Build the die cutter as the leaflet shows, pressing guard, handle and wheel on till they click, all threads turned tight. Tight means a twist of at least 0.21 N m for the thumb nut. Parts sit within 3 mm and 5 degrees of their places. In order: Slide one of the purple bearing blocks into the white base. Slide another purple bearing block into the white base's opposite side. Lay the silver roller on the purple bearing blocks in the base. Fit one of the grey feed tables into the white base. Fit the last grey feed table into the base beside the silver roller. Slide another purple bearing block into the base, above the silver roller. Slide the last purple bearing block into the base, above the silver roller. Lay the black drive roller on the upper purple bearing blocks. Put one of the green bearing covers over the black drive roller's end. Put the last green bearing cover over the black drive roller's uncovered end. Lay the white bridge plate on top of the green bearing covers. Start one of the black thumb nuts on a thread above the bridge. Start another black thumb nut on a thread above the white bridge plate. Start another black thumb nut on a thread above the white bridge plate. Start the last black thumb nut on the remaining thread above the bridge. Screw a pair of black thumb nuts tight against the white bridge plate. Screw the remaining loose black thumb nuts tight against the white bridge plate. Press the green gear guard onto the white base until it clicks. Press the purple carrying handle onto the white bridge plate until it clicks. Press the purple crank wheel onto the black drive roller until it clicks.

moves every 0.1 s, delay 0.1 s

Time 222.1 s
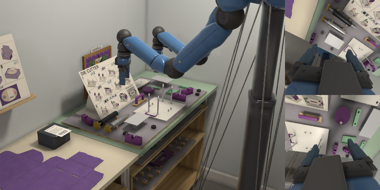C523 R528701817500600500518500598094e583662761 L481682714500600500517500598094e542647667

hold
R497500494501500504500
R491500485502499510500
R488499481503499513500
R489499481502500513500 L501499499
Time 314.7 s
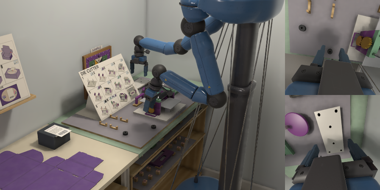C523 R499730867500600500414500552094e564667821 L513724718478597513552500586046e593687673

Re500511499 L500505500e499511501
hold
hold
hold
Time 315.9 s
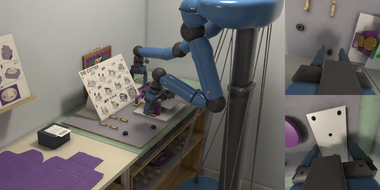C523 R498746865500600500414500552094e563670821 L513728718478597513552500586046e593692673

R500504500500500500460
hold
R500500500500500500490
R500500500500500500490
R500500500500500500490
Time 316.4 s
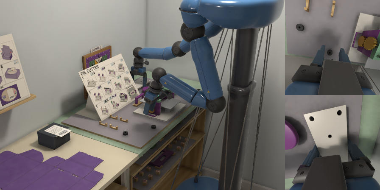C523 R498748865500600500414500552087e562669821 L513728718478597513552500586046e593692673

hold
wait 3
R500498500 L500498500
R500493500e500494500 L500493500e501493500
R500485500e500485500 L500486500e501484500
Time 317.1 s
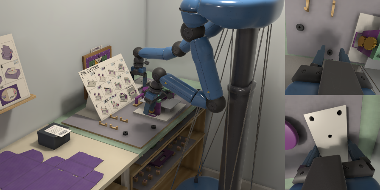C523 R498748865500600500414500552087e562669821 L513727718478597513552500586046e593692673

R500477500e500480500 L501480499e501479500
R500472499e501481499 L501475499e500479500
R500471499e502481499 L501474499e499480501
R500475500e501481500 L500477500e500480500
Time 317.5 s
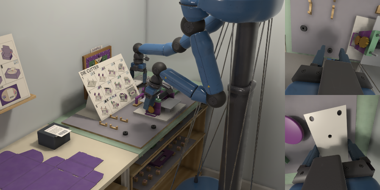C523 R498739865500600500414500552087e562662821 L513719718478597513552500586046e593685673

R500479500e500480500 L500480500e500480500
R500481500e500480500 L500481500e501480500
R500479500e500480500 L500481500e501480500
R500478500e500480500 L500480499e501480500
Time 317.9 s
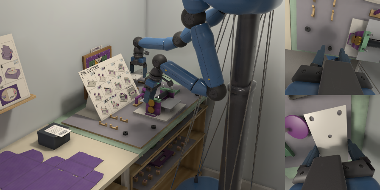C523 R498730865500600500414500552087e562653821 L513709718478597513552500586046e593676673

R501479500e500480500 L501480499e501480500
R501479499e500480500 L501480500e501480499
R500482499e499479500 L500483500e501479499
R500489500e498481501 L500490500e502482499
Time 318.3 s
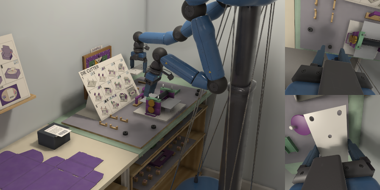C523 R498720865500600500414500552087e562644821 L513700718478597513552500586046e593667673

R500495500
R500498500
hold
hold
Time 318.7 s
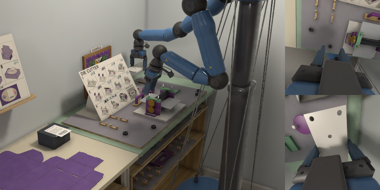C523 R498718865500600500414500552087e562639821 L513698718478597513552500586046e593662673

hold
R501482499 L502508498501491498500
R503467496500500501500 L504517496501481496505
R510465486 L505522495501476495500
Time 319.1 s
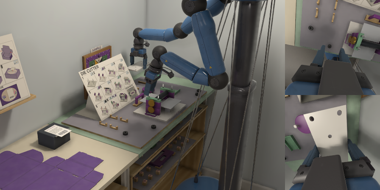C523 R498713865500600500414500552087e563640821 L513700718479597512543498590046e593662673

R518469476501500501500 L506524495501474494500
R522473467501500502500 L507526494501472494500
R525478457 L507530494501468493500
R526485449499500501500 L508533494501464492500
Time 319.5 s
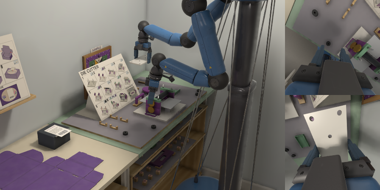C523 R506700854497600502415497552087e573652812 L516712715485599505502495600051e593662672

R524491445499500501500 L508534495501463492500
R521497442 L507531495501466493500
R518501441500500500500 L506526496500471494500
R517505441 L506521497500476495500
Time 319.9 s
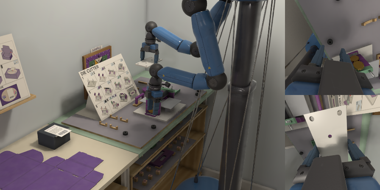C523 R516697829496600501415496552087e586662798 L519727713495600500451497587051e592663673

R516508441 L504517497500481496500
R515510441 L503511498500488498500
R515512441 L502504499500495499500
R515514441
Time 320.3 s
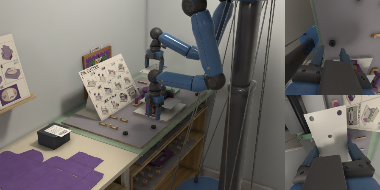C523 R523701803496600502415495552087e598667787 L520733712500600500431500572051e590664675

R516516442499500499500
R515517446499500498500
R514517453499499498500 L500500500
R511517464499500498500
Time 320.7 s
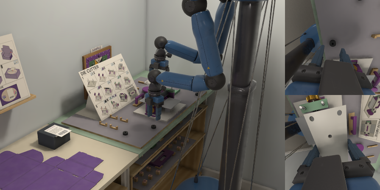C523 R529708779497600501414497552087e608669782 L520733712500600500431500572051e590664675

R507518478499500497500
R503515489
R501507496
hold
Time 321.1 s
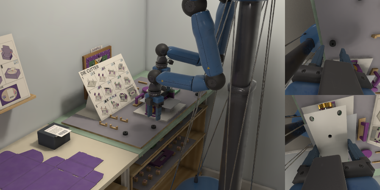C523 R532715771501600501414500551087e610669781 L520733712500600500431500572051e590664675

hold
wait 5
L500499499
R500501499
R500503499
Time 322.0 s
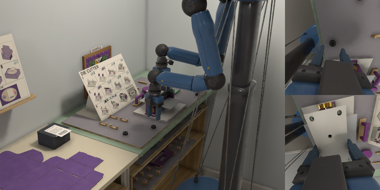C523 R532716771500600500414500551087e610669781 L520733712500600500431500572051e590664675

R501503500
R501503500
R500504500
R500504500
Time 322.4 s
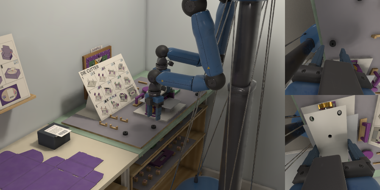C523 R532717770500600500414500551087e610669781 L520733712500600500431500572051e590664675

R500503500
R500503500
R500503500
R501504500
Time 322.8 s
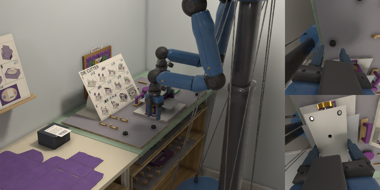C523 R532720770500600500414500551087e610669781 L520733712500600500431500572051e590664675

R501504500
R500503500
R500503500
R500502500
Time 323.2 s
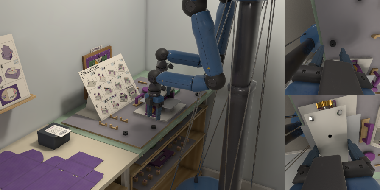C523 R532722770500600500414500551087e611669781 L520733712500600500431500572051e590664675

R500501500
hold
hold
R501501500500501500510 L501510501
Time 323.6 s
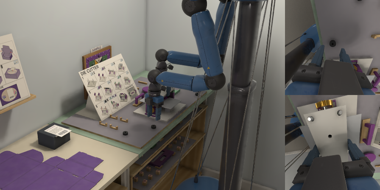C523 R532723770500600500414500551087e611669781 L520733712500600500431500572051e590664675

R501504500 L501520501
L500525501
L500526501501499500460
R500500500 L500522501501499500460
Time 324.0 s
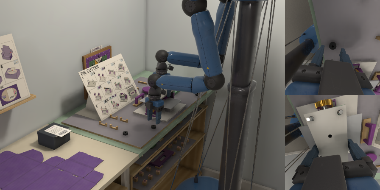C523 R532724770500600500415500552094e611669781 L520740712500600499431501572051e589664675

L500516500500500501460
L500509500
L500503500500500500463
L500500500
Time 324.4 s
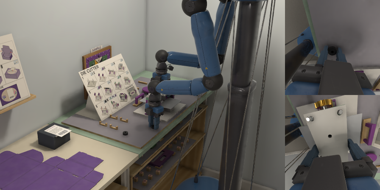C523 R532724770500600500415500552094e611669781 L520748712500600500430500572027e588665676

hold
hold
hold
hold
R500485500
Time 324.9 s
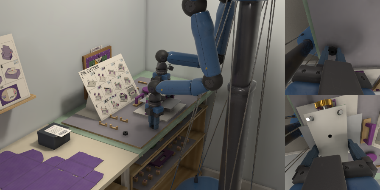C523 R532724770500600500415500552094e611669781 L520748712500600500430500572026e588665676

R501470502 L500497500
R506464514 L500484501500498500500
R513467527 L501468504500495500500
R520479539499500499500 L503456515499489500500
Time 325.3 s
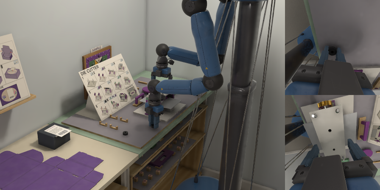C523 R533713773500600500415500552094e611669782 L520745713500600500429500571026e588665676

R524494547 L505451527499483500500
R523511549500499499500 L507452537499477500500
R519523546 L508456543499471500500
R514528538501500500500 L508463547499466499500
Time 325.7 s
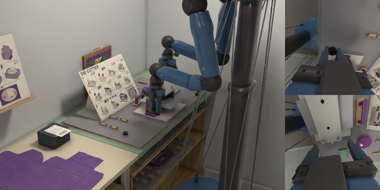C523 R542710792501600499414501552094e619670782 L523725723499600499414500551026e583665672

R509527529 L509469549500464499500
R505524522 L508478543501464500500
R504519517501500501500 L507488533501467500500
R502511509 L504499520502476500500
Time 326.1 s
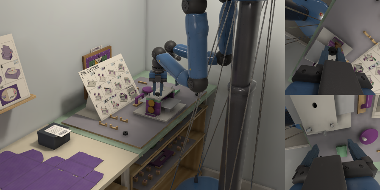C523 R547721805501600499414501552094e622669781 L526711743500600498400500501026e570668679

L502507509502486500500
R501500500 L501507502501493500500
hold
hold
